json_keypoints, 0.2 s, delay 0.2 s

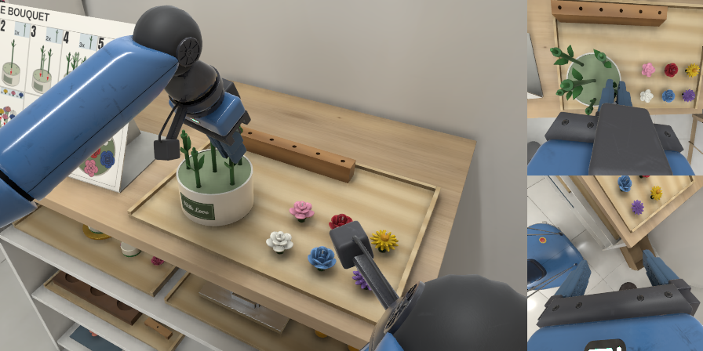R 332 -196 985, 44 19 -88, 84 -42 34, 94. L 540 114 986, 43 -4 -90, -13 -99 -2, 10. Base. Camera 90 -211 1375, 67 40 -62, 51 -86 -1
{"right": {"points": [278.2, -218.8, 1089.7, 283.5, -172.3, 965.3, 379.6, -220.0, 1003.9]}, "left": {"points": [488.6, 119.4, 1094.0, 537.9, 99.7, 985.4, 541.7, 129.1, 985.9]}, "base": [0.0, 0.0, 0.000]}

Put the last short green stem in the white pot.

{"right": {"points": [278.4, -218.6, 1089.7, 283.7, -172.2, 965.3, 379.8, -219.8, 1003.9]}, "left": {"points": [488.6, 119.0, 1093.7, 537.1, 92.2, 985.0, 542.7, 136.5, 985.7]}, "base": [0.1, 0.0, 0.000]}
